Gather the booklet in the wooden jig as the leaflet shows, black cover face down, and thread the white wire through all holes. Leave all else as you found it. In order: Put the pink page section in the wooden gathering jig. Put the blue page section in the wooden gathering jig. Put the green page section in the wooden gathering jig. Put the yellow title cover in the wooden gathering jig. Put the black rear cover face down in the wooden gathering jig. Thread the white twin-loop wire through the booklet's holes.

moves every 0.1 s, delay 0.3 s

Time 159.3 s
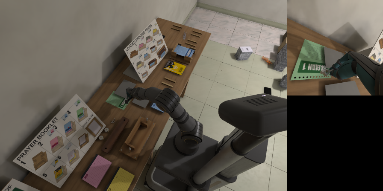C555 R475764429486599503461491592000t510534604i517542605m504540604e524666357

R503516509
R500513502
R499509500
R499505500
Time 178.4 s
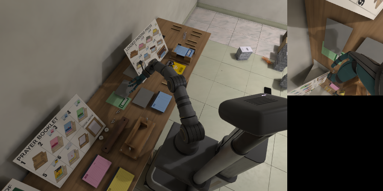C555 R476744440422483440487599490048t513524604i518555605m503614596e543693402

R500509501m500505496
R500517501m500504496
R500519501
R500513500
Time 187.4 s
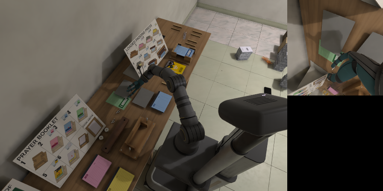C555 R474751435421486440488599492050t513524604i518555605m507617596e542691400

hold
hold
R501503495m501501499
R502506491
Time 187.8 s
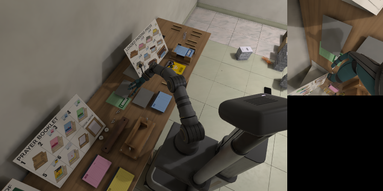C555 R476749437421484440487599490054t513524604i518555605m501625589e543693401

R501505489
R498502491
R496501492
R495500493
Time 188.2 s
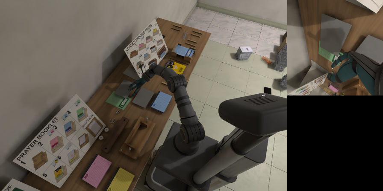C555 R476751436421483441487599490056t513524604i518555605m504629585e544693401

R495501494m498501500
Rm497500501
Rm495499501
Rm494498502
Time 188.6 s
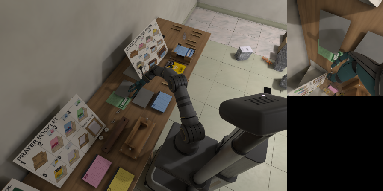C555 R476751433421484441487599491056t513524604i518555605m505629585e544690400

Rm492501498
R498501498m491505492
R499500507
R502499517m491505492
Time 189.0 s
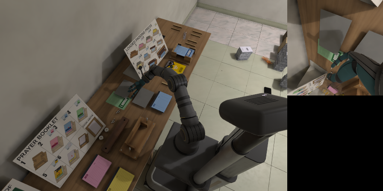C555 R476751433421486440488599492056t513524604i518555605m505629586e543690400

R503500517m494505492
R503500510m503506492
Rm511506492
Rm515505492
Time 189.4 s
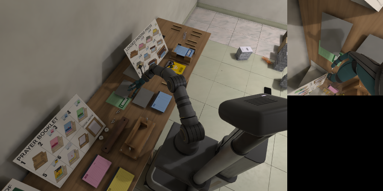C555 R476750437422484440487599491056t513524604i518555605m496630584e543692401

Rm516505492
R500500501t500499500m507486511
R500495501m496450523
R500488500501500500500m493448521
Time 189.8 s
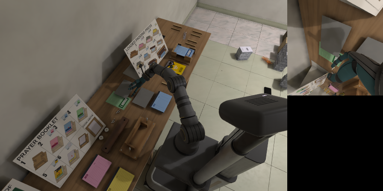C555 R476750438421483441487599489057t513524604i518555605m505631583e543695402

R499476498503503496500
R498469496506508491500m499486501
R495473490509513485500m500490500
R494485484511517480500t500497500m500488500
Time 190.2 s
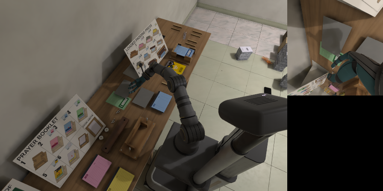C555 R476748438421484441487599490034t513523604i518555605m504584605e544694402

R492498481511519477500m500488500
R491506481511520475500m500488500
R491511482509520474500t500498500m500488500
R490513482507520474500t500504500i500497500m500501500
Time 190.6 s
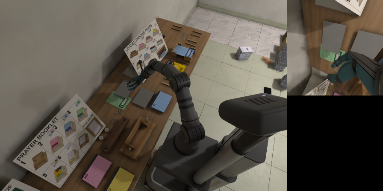C555 R474740434411507455506600502028t513522604i518555605m504569605e543677391

R490514482505521474500t501517496i499490497m500500499
R489514482504521473500t500503500i500501500m500496500
R488513483502520472500t501505498i500497499m500494499
R488514483500520472500t500494502i501506502m500500501
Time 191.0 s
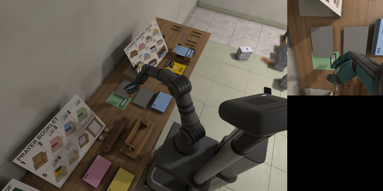C555 R472745429409536478535593508024t513521604i518554605m504559605e540665375

R488515484498520472500i500503501m500501500
R487515484497521473500i500504501m500498501
R487516484495521473500m500497500
R487516484493521473500
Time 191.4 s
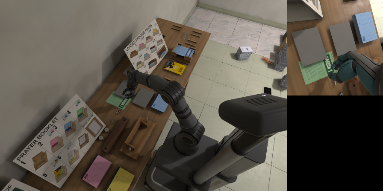C555 R468751423425566502566576497014t513528603i518551605m504557605e531665366

R488516485491520474500
R489515487490519477500
R493511491493513485500
R497506496496506493500
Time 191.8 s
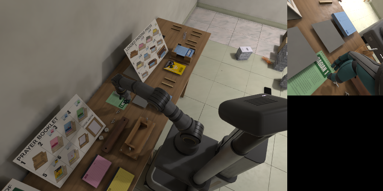C555 R464758417458590514585544470019t513524605i518555606m504555605e516675365

hold
hold
hold
R500499500
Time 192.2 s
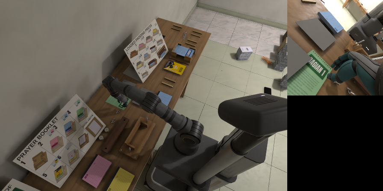C555 R462762414477597512585526455019t513524605i518555606m504555605e508690369

hold
R498511501500500499500
R495533503498500496500
R494540504497500495500
R496527503
hold
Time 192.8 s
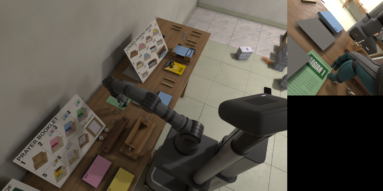C555 R462763413477597512586526455019t513524605i518555606m504555605e507691370

Ri500504501
R498508501
Ri500506502m500503502
Ri500507502m500504502
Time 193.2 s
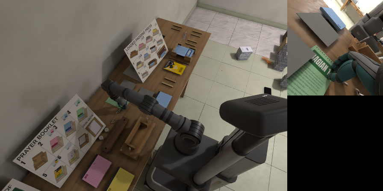C555 R461771414482598509587520454016t513524605i517551604m504553604e505701373

hold
Ri501508503
Ri501509503m500505503
Ri501510503
Rm499505503
Ri501511502m499506502
Ri501512502
Rm500506503
Ri501512503
Ri501513503m500506503
hold
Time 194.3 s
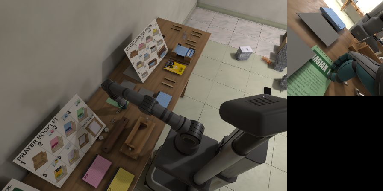C555 R461771414482598509587520454017t513524605i518552605m504554605e505701373

Ri501514502m499507503
hold
Ri501515502
hold
Ri501516502
hold
Rm500507503
Ri501516502
Ri501517502
Rm500507503
hold
Ri501517502m499508503
Ri500518502
R502498499501500502500
R505477498502500504500
R506467497503500505500i501516501m500506502
R505473498i500497500m501497499
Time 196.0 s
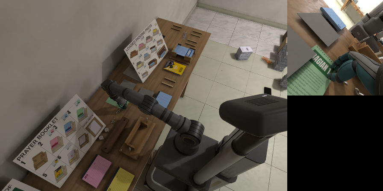C555 R461771414482598509587521455019t513524605i518554605m503555605e505701373

Ri500487499m501494498
Ri500486499m500494498
R500500500
Ri500496499
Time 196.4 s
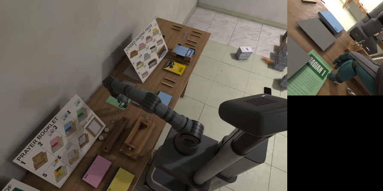C555 R462762414477597512586526455028t513524605i518567607m503560607e508690369

R502496504499495499500t500494499i500504499m500505499
R506490511499484499500t500491500i500508500m500509500
R511490518499473498500i500508500m500508500
R514495523499467497500
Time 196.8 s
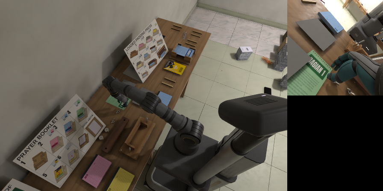C555 R462762414477597512586526456020t513523605i518556606m503556606e508690369

R516501526500464496500
R517504528500463496500
R517504528501463496500
R516504527501463496500
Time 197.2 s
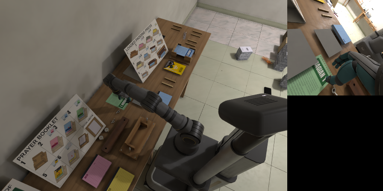C555 R466759420478597503596523486037t513515605i518564605m503564605e509689370

R516504527501463497500
R516504527502463497500
R516504527503464497500
R516505526503464497500
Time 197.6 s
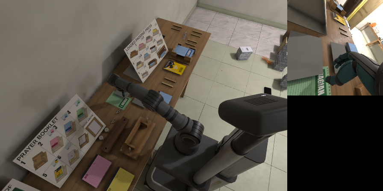C555 R472761430483598493593518533037t513515605i518564605m503564605e510686370

R514511523503465498500
R511520517503468499500
R506522510502477499500
R503514504501488500500
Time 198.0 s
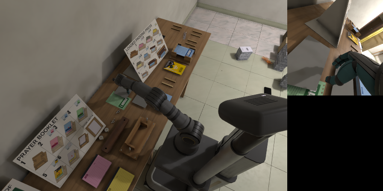C555 R478763440491599490568513572037t513515605i518564605m503564605e514681370

hold
hold
hold
hold
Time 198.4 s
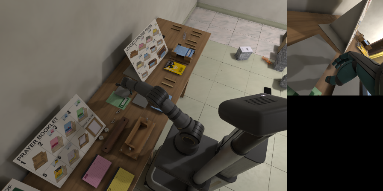C555 R481769444495599490546511588037t513515605i518564605m503564605e516680371

R499502501498497496500
R499504501496494492500
R499505502494492491500
R500504501495493492500
R500503501497495495500
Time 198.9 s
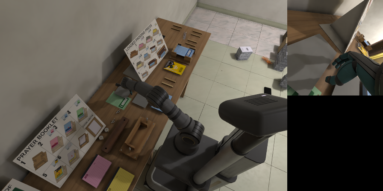C555 R481769443498599489545511589037t513515605i518564605m503564605e516680371

R500503500
hold
hold
R500502500
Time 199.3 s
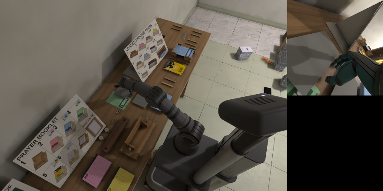C555 R481771444508598484539512592037t513515605i518564605m503564605e514684374

R496502493
R477502459499500500500
R460502426i500499500
R464502433
R483501467i500497500
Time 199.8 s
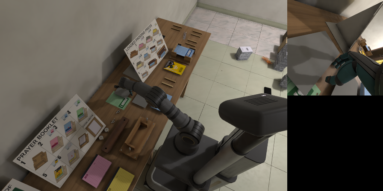C555 R480771442508598484538511592038t513515605i518566605m503564605e514684373

R502498502
R512496522i500496500
R526497547
R535500563i500501500
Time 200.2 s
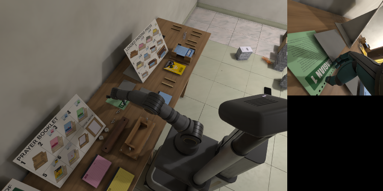C555 R470771423508598485538511592038t513515605i518566605m503564605e511681363

R528502551
R514501525
hold
hold
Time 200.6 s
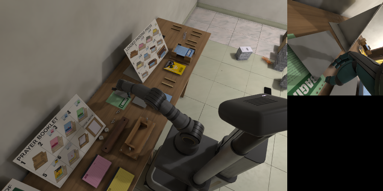C555 R479770441508598483538512591037t513515605i518563605m503564605e513682370

R500486501492504504500t500503500i500497500m500497500
R501472502483508509500t500505500i500495500m500495500
R502467503472513516500t500505500i500495500m500495500
R502472502466516521500t500505500i500495500m500494500
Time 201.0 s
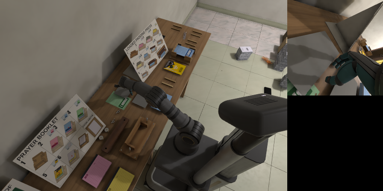C555 R481770444508598483538513591037t513515605i518564605m503564605e514684373

R501477502463517525500t500505500i500495500m500495500
R500478500463518528500t500505499i500497499m500498499
R500479498465518530500t501514496i500491497m500495498
R499480497466518531500t500502500i500498500m500499500
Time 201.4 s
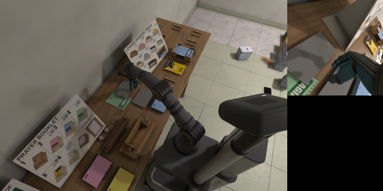C555 R480759443483585451546551573025t513520605i518558605m503558606e522684383

R499481496467518533500t500506498i500496499m500497499
R498482495469518534500t499494502i500504502m500501501
R497482494471518535500
R496484493474517534500e536504513
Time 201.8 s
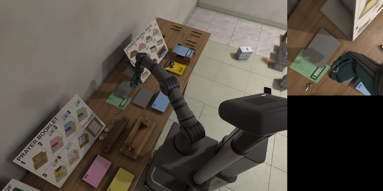C555 R479751442445544429531590531012t513528603i518552604m503554605e533690396

R497489495482512524500t500498500i500501500
hold
hold
hold
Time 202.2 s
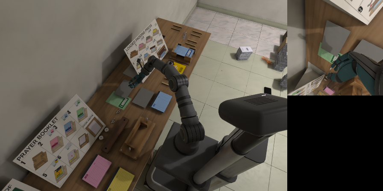C555 R477743440422491438493600494019t513524605i518555606m503555605e546692401

hold
Rm500508500
Rm500513500
Rm500518503
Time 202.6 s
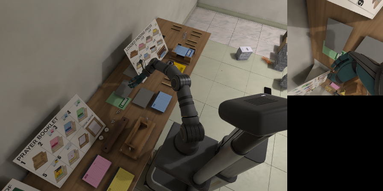C555 R477742440421484441487599490019t513524604i518555605m503555605e549692402

Rm501519502
Rm501520500
Rm501520498
Rm500520496
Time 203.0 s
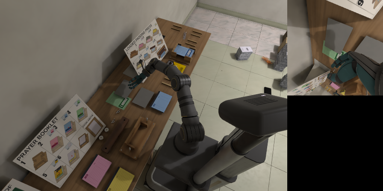C555 R477742440421484441487599490027t513524604i518555605m503571607e549692402

Rm500519494
Rm500519492
Rm500518490
Rm500516490
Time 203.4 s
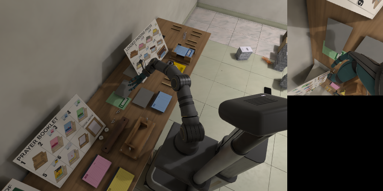C555 R477742440421484441487599490040t513524604i518555605m504596605e549692402

Rm500511492
Rm500508495
R499501500m500505496
R499511501m500505497
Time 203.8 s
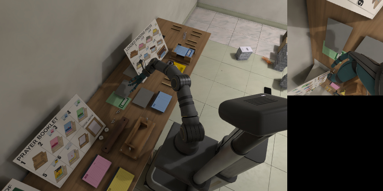C555 R477742440421484441487599490051t513523604i518555605m504619593e549692402

R499521503m500505496
R499525503
R499521502
R499513500
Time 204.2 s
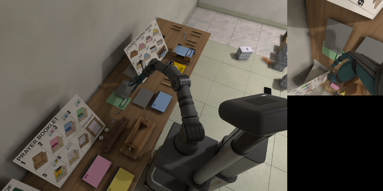C555 R476744440421484440487599490055t513523604i518555605m504627588e549693403

R498507498
R492502485
R485501473m499501498
R487501475m499503495
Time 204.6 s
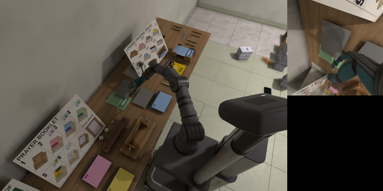C555 R476751441421484440487599490056t513523604i518555605m504628586e548699405

R495500490m498505493
R503502508m494504495
R510501523m490503497
R512502523498500501500m489500500
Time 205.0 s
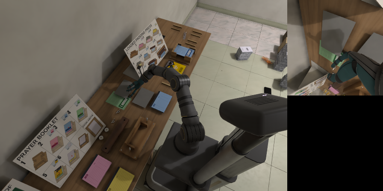C555 R473751435421485441487599491056t513524604i518555605m507629585e548693403

R506502511m494500501
R494502488m501501500
R486500474m509503497
R487500476m515505494
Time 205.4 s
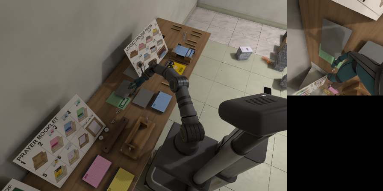C555 R476751440421484440487599490055t513524604i518555605m497627587e547698404

R495501490m515505492
R502502509m513505491
R508502524m509505492
R510502524m501505492
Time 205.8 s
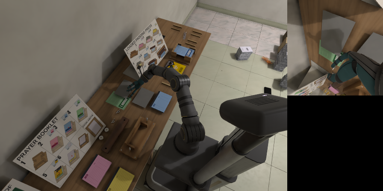C555 R474751434421485440488599491056t513523604i518555605m506629585e548693403

R506503511m489506492
R495502489m485505492
R487502475m485506491
R488501476m485506491
